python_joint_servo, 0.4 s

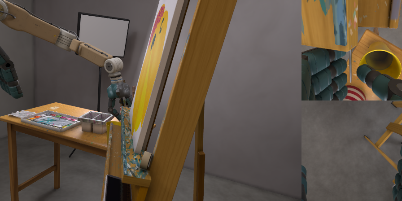R joints 84 -6 32 14 -109 -61, 657 53 436, 0 0 -100, 0 100 0, 156, tips 0 -96 181, 43 93 184, 14 93 184, -14 93 184, -43 93 184. L joints -12 72 77 66 -62 39, 342 754 179, 16 19 -97, -58 -78 -24, 16, tips 0 23 180, 43 -20 184, 14 -20 184, -14 -20 184, -43 -20 184. Torso joints 688. Camera 1301 -21 566, -68 69 -23, 69 72 9
right.servo_j([1.473, -0.112, 0.560, 0.250, -1.904, -1.060])
right.gripper.move(0.156)
right.move_thumb(0.000, -0.096, 0.181)
right.move_index(0.043, 0.093, 0.184)
right.move_middle(0.014, 0.093, 0.184)
right.move_ring(-0.014, 0.093, 0.184)
right.move_little(-0.043, 0.093, 0.184)
left.servo_j([-0.215, 1.250, 1.336, 1.159, -1.084, 0.688])
left.gripper.move(0.016)
left.move_thumb(0.000, 0.023, 0.180)
left.move_index(0.043, -0.020, 0.184)
left.move_middle(0.014, -0.020, 0.184)
left.move_ring(-0.014, -0.020, 0.184)
left.move_little(-0.043, -0.020, 0.184)
torso.move(0.688)

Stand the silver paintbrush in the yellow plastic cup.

right.servo_j([1.476, -0.112, 0.554, 0.251, -1.902, -1.061])
left.servo_j([-0.214, 1.245, 1.338, 1.145, -1.081, 0.694])
left.gripper.move(0.017)
left.move_thumb(0.000, 0.023, 0.181)
